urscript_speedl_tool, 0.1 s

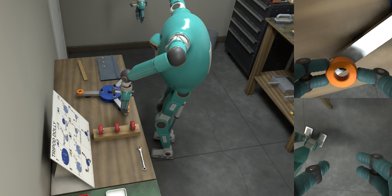R -2 977 2021, 0 100 0, -35 0 94, 40, tips 0 -29 145, 12 28 146, -12 28 146. L -67 1140 1209, -3 100 1, 12 -1 99, 34, tips 0 26 129, 12 -26 130, -12 -25 130. Base. Camera 1187, 3 66 75, 100 -5 0

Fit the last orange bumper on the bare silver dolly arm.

speedl(in_tool([0.000, 0.000, 0.000, 0.00, 0.00, 0.00]), a=5) # right
rq_move(175) # right
set_thumb([0.000, 0.000, 0.000]) # right
set_index([0.000, 0.000, 0.000]) # right
set_middle([0.000, 0.000, 0.000]) # right
speedl(in_tool([0.003, 0.004, -0.001, 0.00, 0.00, 0.00]), a=5) # left
rq_move(216) # left
set_thumb([0.000, 0.000, 0.000]) # left
set_index([0.000, 0.000, 0.000]) # left
set_middle([0.000, 0.000, 0.000]) # left
set_base([0.000, 0.000, 0.00])
